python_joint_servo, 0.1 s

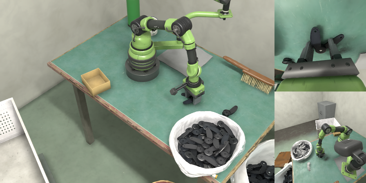R joints -43 61 102 10 20 -98, 228 227 18, -4 6 -100, -85 -52 0, 46. Camera 1303 -21 1165, -70 -1 -71, 3 100 -4
arm.servo_j([-0.744, 1.060, 1.783, 0.171, 0.340, -1.706])
arm.gripper.move(0.046)

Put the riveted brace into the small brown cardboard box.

arm.gripper.move(0.006)
